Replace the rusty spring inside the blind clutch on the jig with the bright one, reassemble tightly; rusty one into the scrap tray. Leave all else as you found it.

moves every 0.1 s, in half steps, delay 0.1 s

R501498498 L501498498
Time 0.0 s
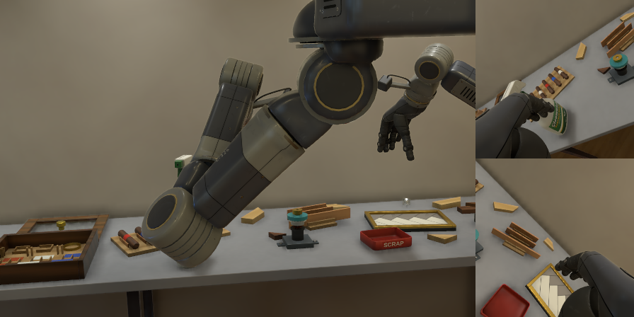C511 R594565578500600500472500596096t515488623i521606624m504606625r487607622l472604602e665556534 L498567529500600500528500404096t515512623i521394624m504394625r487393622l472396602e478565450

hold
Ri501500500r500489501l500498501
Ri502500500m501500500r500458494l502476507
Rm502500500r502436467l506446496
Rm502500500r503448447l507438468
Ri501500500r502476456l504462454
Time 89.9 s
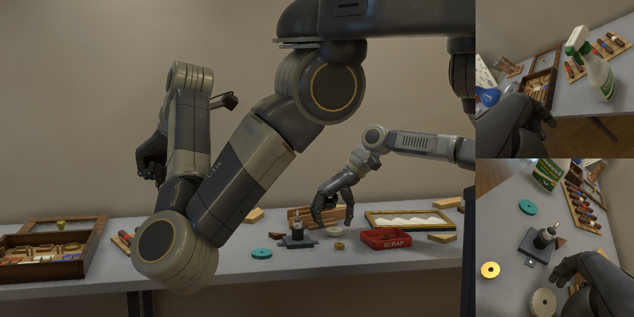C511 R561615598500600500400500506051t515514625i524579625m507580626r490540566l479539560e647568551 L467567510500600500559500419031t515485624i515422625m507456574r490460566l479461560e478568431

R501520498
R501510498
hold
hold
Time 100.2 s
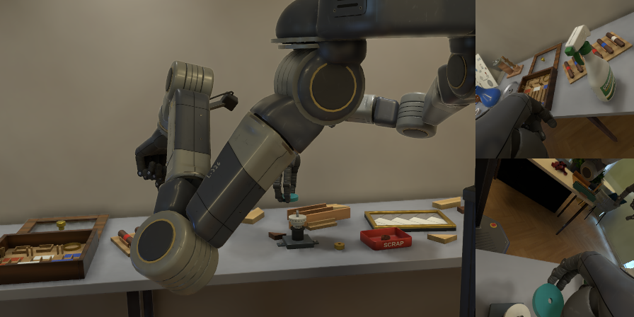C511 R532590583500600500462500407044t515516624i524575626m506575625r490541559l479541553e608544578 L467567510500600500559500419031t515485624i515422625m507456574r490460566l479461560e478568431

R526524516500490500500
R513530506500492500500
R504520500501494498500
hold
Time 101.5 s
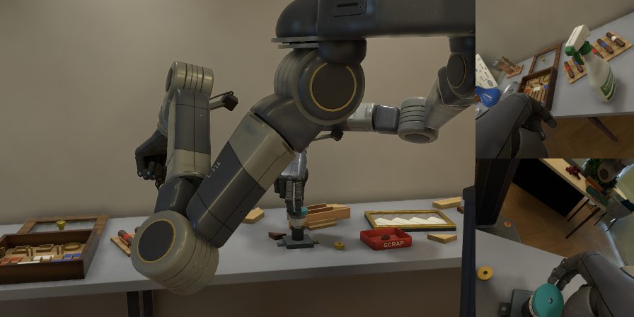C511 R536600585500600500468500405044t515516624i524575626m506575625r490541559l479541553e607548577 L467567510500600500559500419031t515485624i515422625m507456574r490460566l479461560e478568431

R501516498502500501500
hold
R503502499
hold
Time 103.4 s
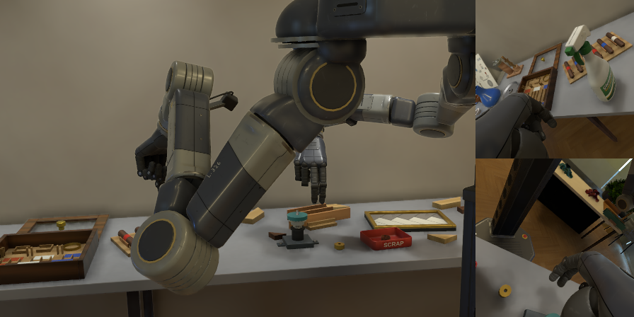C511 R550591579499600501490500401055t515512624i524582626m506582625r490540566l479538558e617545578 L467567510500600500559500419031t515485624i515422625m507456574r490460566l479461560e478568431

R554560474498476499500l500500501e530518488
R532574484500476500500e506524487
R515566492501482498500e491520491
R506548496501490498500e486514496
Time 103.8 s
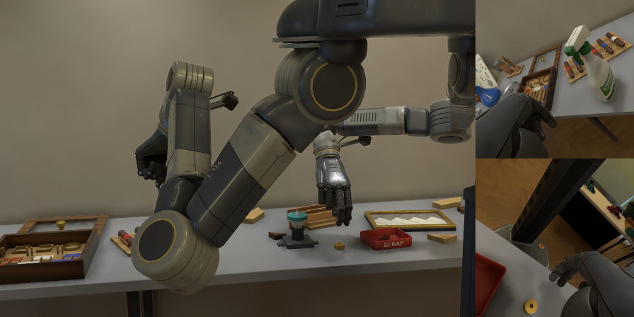C511 R560605574499600500508500400055t515512624i524582626m506582625r490540566l479538559e625548576 L467567510500600500559500419031t515485624i515422625m507456574r490460566l479461560e478568431

R501524498500494500500
R501506498
hold
hold
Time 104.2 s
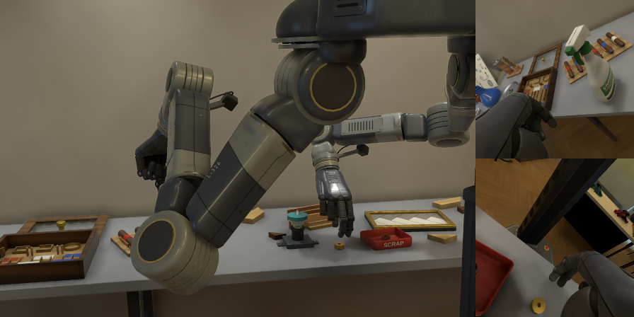C511 R560609574500600500512500401055t515512624i524582626m506582625r490540566l479538559e624550575 L467567510500600500559500419031t515485624i515422625m507456574r490460566l479461560e478568431

R500514500t500505500i500496500m500496500
R498530499t500512500i500488500m500488500
R499538497t500505500i500498500m500498500r500500499l500501500
R501538498i500498500m500498500r501500500l500501501
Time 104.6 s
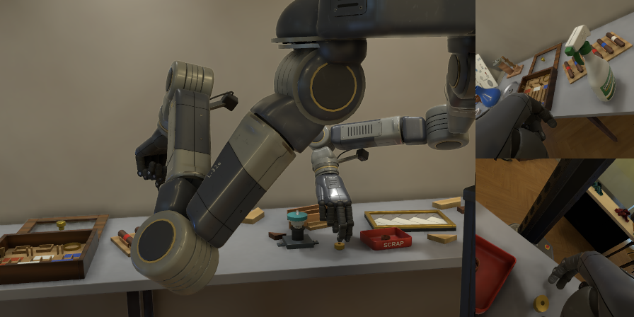C511 R560615574500600500511500401039t515520624i524574626m506574626r490540566l479539559e622552574 L467567510500600500559500419031t515485624i515422625m507456574r490460566l479461560e478568431

R501530498t500502500i500496500m500496500
R501520498m500495500
R501510498t500504500m500495500
Rt500501500m500499500r499500500
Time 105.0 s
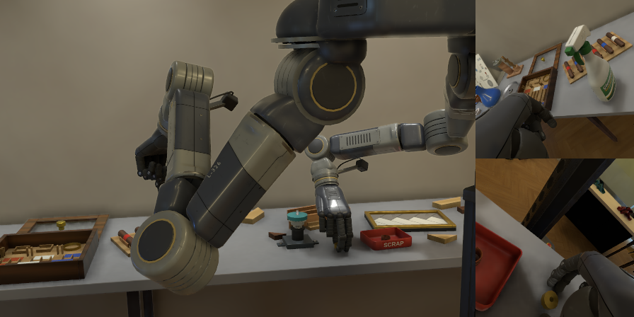C511 R560620574500600500511500401035t515521624i524571626m506572626r491540566l479539560e621554573 L467567510500600500559500419031t515485624i515422625m507456574r490460566l479461560e478568431

Rt500505499i499496499m500497499r499500498l500500498
Rt500506499m500496499r500500497
Rt501507499i499495499m500496499r500500497l501500497
Rt501511498i500494499m500494499r500500497
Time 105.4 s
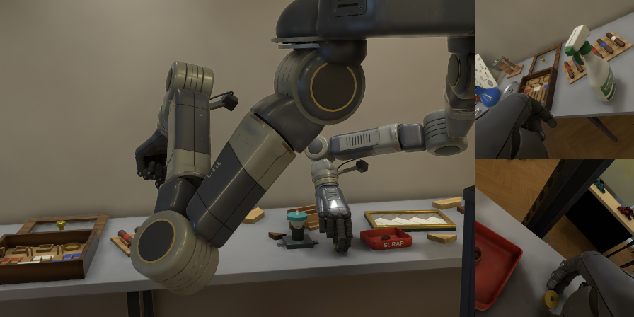C511 R560620574500600500511500401025t515527623i523567625m506568625r490540563l479540558e621554573 L467567510500600500559500419031t515485624i515422625m507456574r490460566l479461560e478568431

R501498498500502500500t500499501i501499501m500498501r500500503l500500502
R501498498500500500500t499495501i501503501m500497501
Rm500497500
Rm500495500
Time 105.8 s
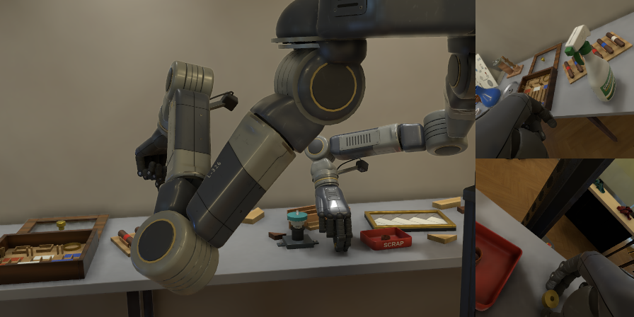C511 R559620574500600500511500401024t515526624i524567626m506565625r490540566l478539559e621554573 L467567510500600500559500419031t515485624i515422625m507456574r490460566l479461560e478568431

Rm500495500
Rm500496500
Rm500495500
Rm500495500
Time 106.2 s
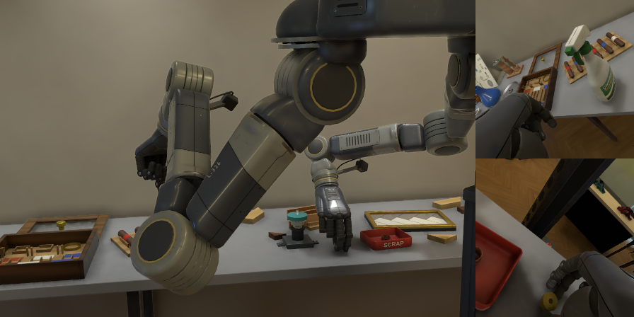C511 R560620574500600500511500401024t515524624i524568626m506559625r490540566l478540560e621554573 L467567510500600500559500419031t515485624i515422625m507456574r490460566l479461560e478568431

R503496499t500502500i499498500m500499500
R503482499500498500500t501509499i499495499m500498498r500500498l501500499
R501462498500496500500t501514497i499493498m500497497r500500497l501500497
R501438498500494500500t501514497m500494497e503470517
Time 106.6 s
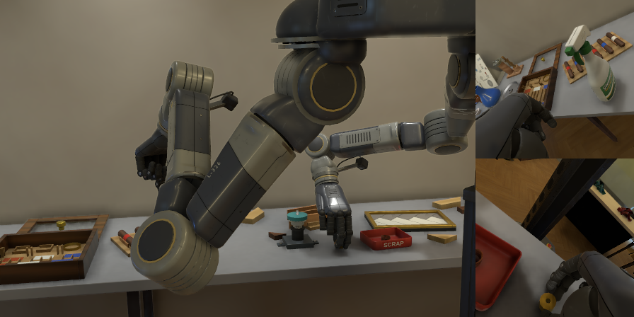C511 R560616574500600500513500401018t516528624i523564625m506559625r490540565l479540559e622553574 L467567510500600500559500419031t515485624i515422625m507456574r490460566l479461560e478568431

R500420500500490500500i500495499m499491496r500500497e498458523
R489410504500488500500t500511497i500496499m499489495r500500497l500500498e486440531
R476412509500486500500t500513496i500496499m499491496l500500498e471424535
R458428518500484500500t501509497i499495499m500496499r500500497l500500498e444426529
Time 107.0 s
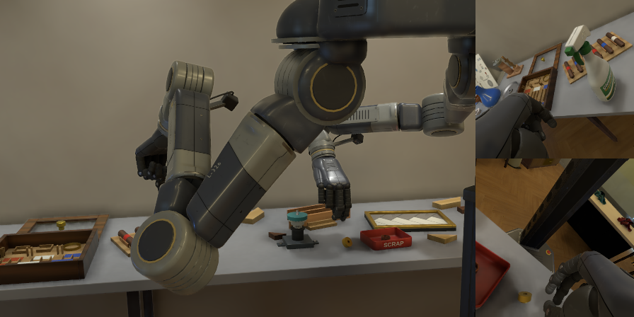C511 R557597575500600500521500402000t516540621i523558623m505549621r490540561l479540556e620540580 L467567510500600500559500419031t515485624i515422625m507456574r490460566l479461560e478568431

R439448527500486500500t499493503i501503502m501504504r500500505l500499504e421444518
R429470533500488500500t499493504i501502502m501502504
R451488524500492500500t499495504i501501502m501500503
R483498508t499501502i500497501
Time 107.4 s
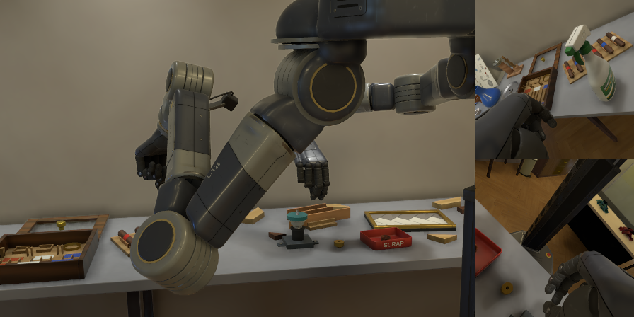C511 R544590581500600500530500405005t515535624i524559625m507552625r490540566l479539559e603532582 L467568510500600500559500419031t515485624i515422625m507456574r490460566l479461560e478568431

Rt500504500i500496500m500499500
Rt500506500i500495500
R510500498500502500500t500493500i500507500m500513500
R522504495500506500500t500485500i500515500m500520500
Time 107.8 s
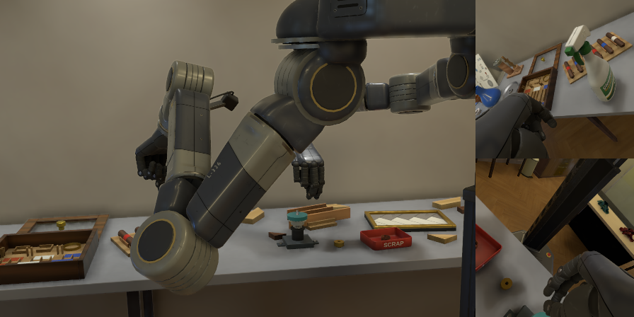C511 R544590582500600500530500405000t515539624i524555626m507551625r490540566l479539560e603532582 L467567510500600500559500419031t515485624i515422625m507456574r490460566l479461560e478568431

R537512491500510500500i500514500
R553518490500512500500
R558524489500516500500
R553536490500518500500
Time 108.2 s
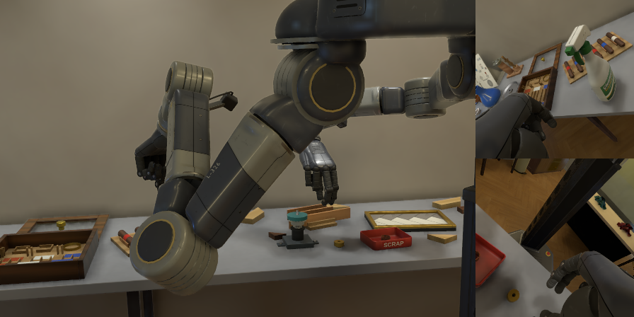C511 R554594580500600500521500402031t515524624i524570626m507570625r490540566l479539560e616536581 L467567510500600500559500419031t515485624i515422625m507456574r490460566l479461560e478568431

R542548491500518500500e547524489
R525556494500518500500
R511554496500516500500
R505544498500510500500
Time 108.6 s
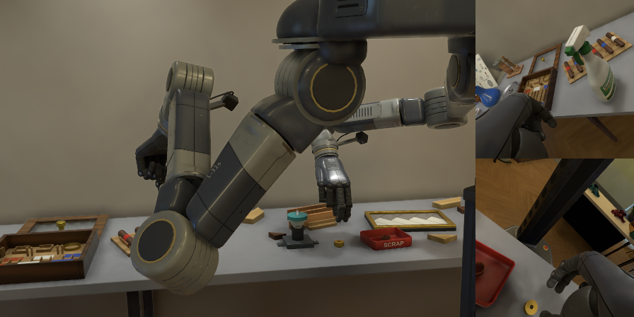C511 R560604579500600500509500400031t515524624i524570626m507570625r490540566l479539560e623541579 L467567510500600500559500419031t515485624i515422625m507456574r490460566l479461560e478568431

R503528499500506500500
hold
R501500498
hold
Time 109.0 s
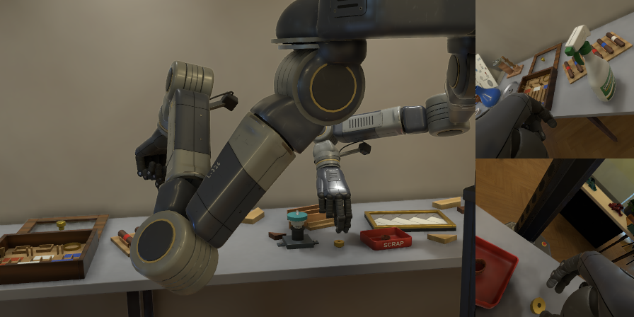C511 R561609578500600500505500400031t515524624i524570626m507570625r490540566l479539560e624545578 L467567510500600500559500419031t515485624i515422625m507456574r490460566l479461560e478568431

hold
R500514500
R500530500
R499538497e491512496
R501538498e491510496
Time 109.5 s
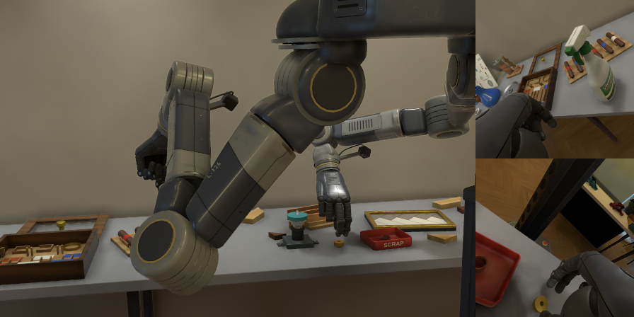C511 R560614579500600500505500400031t515524624i524570626m507570625r490540566l479539560e623547577 L467567510500600500559500419031t515485624i515422625m507456574r490460566l479461560e478569431

R501530498e491510496
R501520498
R501510498
hold
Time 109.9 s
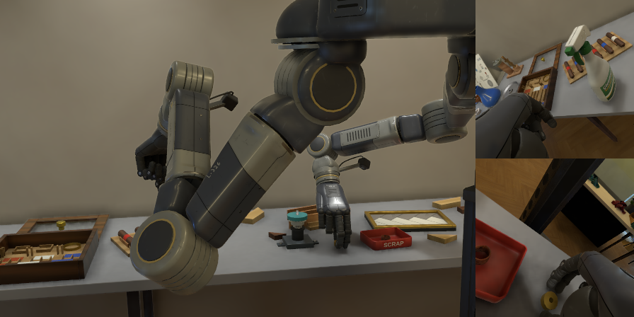C511 R560620578500600500505500400031t515524624i524570626m507570625r490540566l479539560e622548576 L467567510500600500559500419031t515485624i515422625m507456574r490460566l479461560e478568431

hold
Rt500505500i500495500m500496500
R500498500502502501500i500494500m500495500
Rt500505500i500494500m500495500
Rt500505500i500494500m500495500
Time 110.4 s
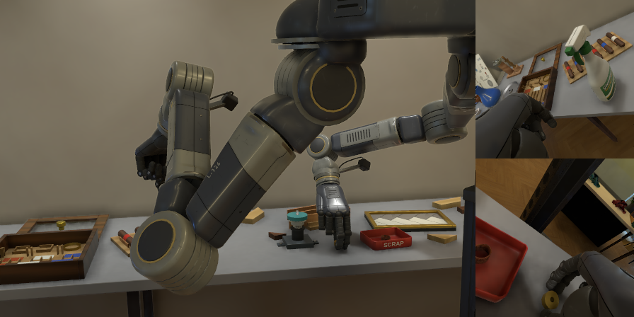C511 R560620579500600501504501400023t515528624i524565626m507567625r490540566l479539560e622548576 L467567510500600500559500419031t515485624i515422625m507456574r490460566l479461560e478568431

Ri500494500m500495500
Rt500499500i500499500m500495500
R503500499t500504499i499496499m500498499
R503498499500498500500t501512497i499494498m499496498r500500498l500501498
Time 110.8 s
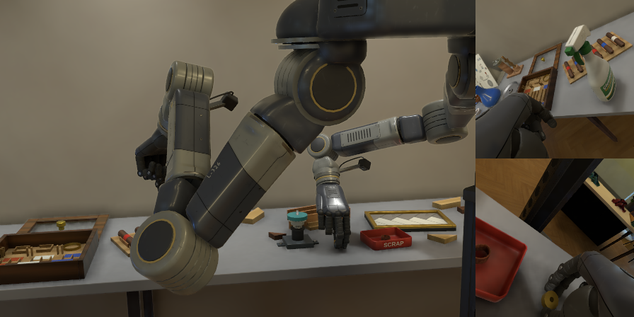C511 R560620579500600501504501400020t515527625i524562626m507562626r490540566l479539560e622548576 L467567510500600500559500419031t515485624i515422625m507456574r490460566l479461560e478568431

R501482498500496500500t502519494i498491497m499494497r500500497l501500497
R501462498500494500500t501515496i499492498m500495498l501500497
R501438498500490500500t501515496m500494498r500500497l501501497
R501420498500486500500i499491497r500500497l501500497e499460517
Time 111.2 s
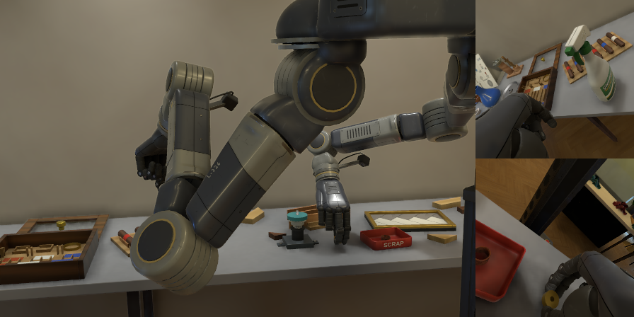C511 R560614579500600500508500400017t515530624i524562626m506562625r490540563l479539557e623545578 L467567510500600500559500419031t515485624i515422625m507456574r490460566l479461560e478568431

R493412501500484500500t501515496i498490497m500493497l500500498e488450521
R478414505500482500500t502517495m500492497r500500497l500500498
R456428510498482499500t502519494i498489496m499491496l500500498
R437446517498482499500r500501497l500501498
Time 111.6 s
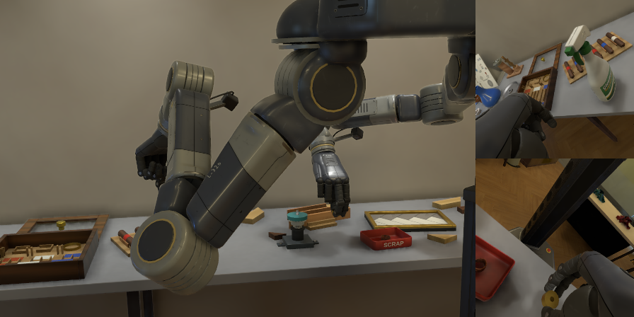C511 R557596580499600501521501402017t515530624i524561626m507562625r491540560l479539554e616536582 L467567510500600500559500419031t515485624i515422625m507456574r490460566l479461560e478568431

R427468519500482500500l500501498
R428486517500484500500
R440500514502488501500m500492497r499501499l500501499
R457512511502490501500
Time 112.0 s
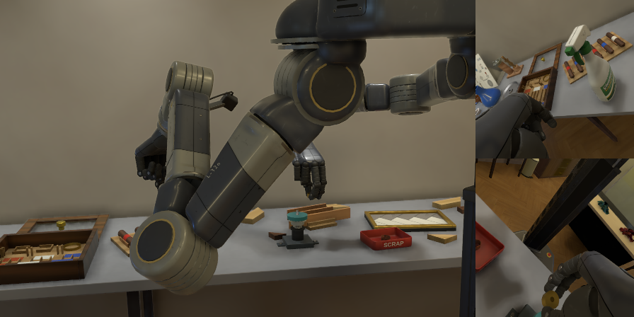C511 R541590584500600499533499406016t515530624i525561626m506562625r491541558l479541552e597532581 L467568510500600500559500419031t515485624i515422625m507456574r490460566l479461560e478568431

R476524509502492501500e455496488
R490530502500492500500r500501499l500501499
R497518501
R503506499
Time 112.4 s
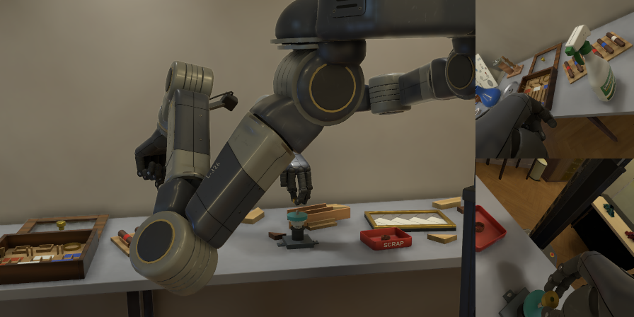C511 R536595585500600499539499408016t515530624i525561626m506562625r490542557l478542551e589532579 L467567510500600500559500419031t515485624i515422625m507456574r490460566l479461560e478568431

R503500499502500501500
hold
hold
R503504499
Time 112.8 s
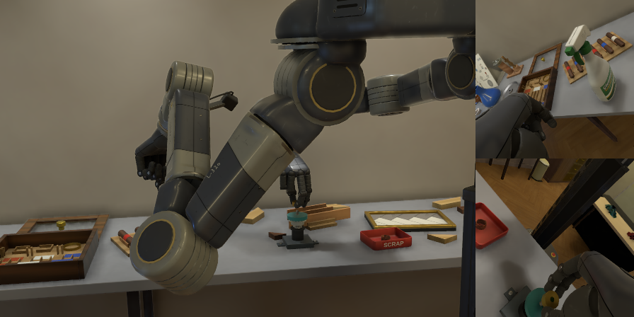C511 R536596585500600500539500408016t515530624i525561626m506562625r490542556l478542551e590532579 L467567510500600500559500419031t515485624i515422625m507456574r490460566l479461560e478568431

R503510499t503518495i497490497m500493497r500501499
R502512496
R502512496t503517495
R503512499
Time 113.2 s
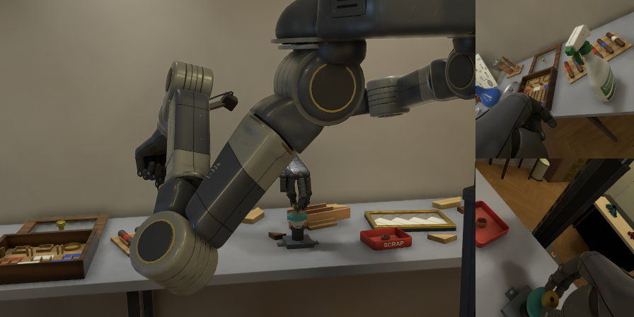C511 R536598585500600500539500408016t515530625i524562626m506562625r490543556l478542550e589533578 L467567510500600500559500419031t515485624i515422625m507456574r490460566l479461560e478568431

R503512499t501517494
R501506498500506500500
R501500498500514500500
R503500499499532502500
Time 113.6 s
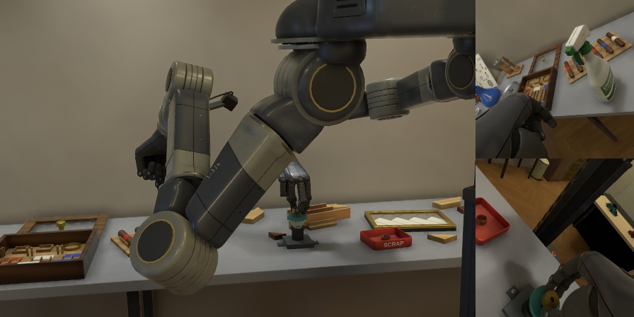C511 R536600585500600500537500407016t515530624i524561626m506562625r490543555l478542550e589534578 L467567510500600500559500419031t515485624i515422625m507456574r490460566l479461560e478568431

R503500499499550502500
R503500499502574501500e569516512
R503500499502596501500
R503500499499606502500e607532501
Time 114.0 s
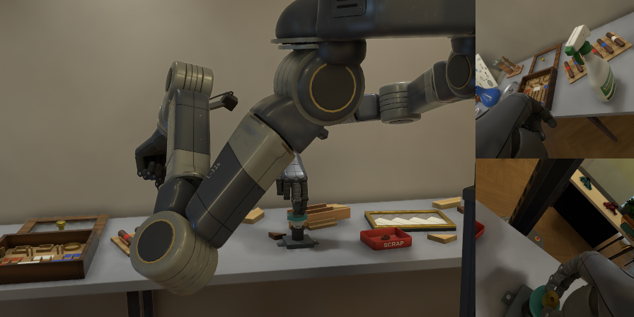C511 R536600585500600501491501400016t515530624i524561626m506562625r490543555l478542550e605539580 L467567510500600500559500419031t515485624i515422625m507456574r490460566l479461560e478568431

R502500501499606502500
R503500499500606500500e606528481
R503500499500606500500
R502500501499598502500e582512476
